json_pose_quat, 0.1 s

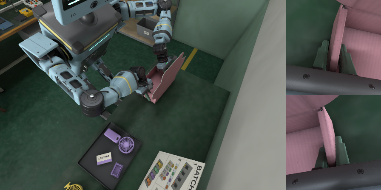R 532 -17 804, 49 -4 -87, -8 -100 0, 10. L 543 220 804, 50 -5 -87, -9 -100 0, 20. Base. Camera 723 -425 1596, -26 44 -86, 84 55 2
{"right": {"position": [0.532, -0.017, 0.804], "rotation": [0.010, 0.966, -0.039, 0.255], "gripper": 0.010}, "left": {"position": [0.543, 0.220, 0.804], "rotation": [0.014, 0.965, -0.044, 0.258], "gripper": 0.020}, "base": [0.000, 0.000, 0.000]}

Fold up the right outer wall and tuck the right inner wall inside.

{"right": {"position": [0.528, -0.018, 0.783], "rotation": [0.011, 0.963, -0.039, 0.266], "gripper": 0.008}, "left": {"position": [0.543, 0.221, 0.801], "rotation": [0.015, 0.964, -0.044, 0.261]}}
